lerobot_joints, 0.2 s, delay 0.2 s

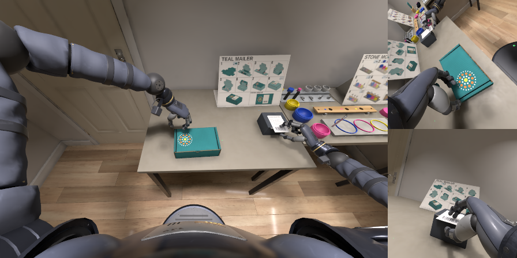R joints -5 69 -22 76 18 43 70, 515 -453 77, 57 58 -58, 72 1 70, 30, tips 15 24 124, 23 69 125, 6 69 125, -10 40 66, -21 39 59. L joints 116 22 -137 97 -43 34 133, 501 73 134, -2 21 -98, -6 98 21, 40, tips 15 -19 124, 24 -75 125, 7 -75 126, -10 -40 66, -22 -39 59. Torso joints 702. Base. Head 0 53. Camera 125 -1 605, 60 0 -80, 0 -100 0
{"right_j1.pos": -5.4, "right_j2.pos": 69.2, "right_j3.pos": -22.2, "right_j4.pos": 76.1, "right_j5.pos": 18.1, "right_j6.pos": 42.9, "right_j7.pos": 69.6, "right_grip.pos": 31, "right_thumb_x.pos": 15.0, "right_thumb_y.pos": 24.2, "right_thumb_z.pos": 124.0, "right_index_x.pos": 23.2, "right_index_y.pos": 68.9, "right_index_z.pos": 125.1, "right_middle_x.pos": 6.1, "right_middle_y.pos": 69.2, "right_middle_z.pos": 125.1, "right_ring_x.pos": -9.6, "right_ring_y.pos": 39.8, "right_ring_z.pos": 66.3, "right_little_x.pos": -21.5, "right_little_y.pos": 39.0, "right_little_z.pos": 59.3, "left_j1.pos": 115.8, "left_j2.pos": 22.1, "left_j3.pos": -137.2, "left_j4.pos": 96.8, "left_j5.pos": -42.7, "left_j6.pos": 34.0, "left_j7.pos": 133.0, "left_grip.pos": 42, "left_thumb_x.pos": 15.0, "left_thumb_y.pos": -19.4, "left_thumb_z.pos": 124.2, "left_index_x.pos": 23.9, "left_index_y.pos": -74.5, "left_index_z.pos": 125.5, "left_middle_x.pos": 6.6, "left_middle_y.pos": -74.5, "left_middle_z.pos": 125.7, "left_ring_x.pos": -9.8, "left_ring_y.pos": -40.5, "left_ring_z.pos": 65.8, "left_little_x.pos": -21.6, "left_little_y.pos": -39.4, "left_little_z.pos": 59.3, "t1.pos": 701.5, "forward.pos": 0.0, "left.pos": 0.0, "turn_left.pos": 0.0, "pan.pos": 0.0, "tilt.pos": 52.8}

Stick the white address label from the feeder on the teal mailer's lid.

{"right_j1.pos": -6.4, "right_j2.pos": 70.1, "right_j3.pos": -21.5, "right_j4.pos": 77.5, "right_j5.pos": 18.9, "right_j6.pos": 42.1, "right_j7.pos": 69.4, "right_grip.pos": 22, "right_thumb_x.pos": 15.0, "right_thumb_y.pos": 28.2, "right_thumb_z.pos": 123.9, "right_index_x.pos": 24.2, "right_index_y.pos": 64.9, "right_index_z.pos": 125.1, "right_middle_x.pos": 6.1, "right_middle_y.pos": 63.4, "right_middle_z.pos": 125.1, "right_ring_x.pos": -9.7, "right_ring_y.pos": 39.6, "right_ring_z.pos": 65.9, "right_little_x.pos": -21.3, "right_little_y.pos": 39.0, "right_little_z.pos": 59.1, "left_j1.pos": 115.7, "left_j2.pos": 22.1, "left_j3.pos": -137.2, "left_j4.pos": 96.7, "left_j5.pos": -42.7, "left_j6.pos": 34.1, "left_j7.pos": 133.0, "left_grip.pos": 42, "left_thumb_x.pos": 15.2, "left_thumb_y.pos": -18.9, "left_thumb_z.pos": 124.4, "left_index_x.pos": 23.8, "left_index_y.pos": -74.3, "left_index_z.pos": 124.7, "left_middle_x.pos": 6.6, "left_middle_y.pos": -74.3, "left_middle_z.pos": 125.9, "left_ring_x.pos": -9.9, "left_ring_y.pos": -40.1, "left_ring_z.pos": 65.4, "left_little_x.pos": -21.6, "left_little_y.pos": -39.5, "left_little_z.pos": 59.3, "t1.pos": 701.5, "forward.pos": 0.0, "left.pos": 0.0, "turn_left.pos": 0.0, "pan.pos": 0.1, "tilt.pos": 52.7}
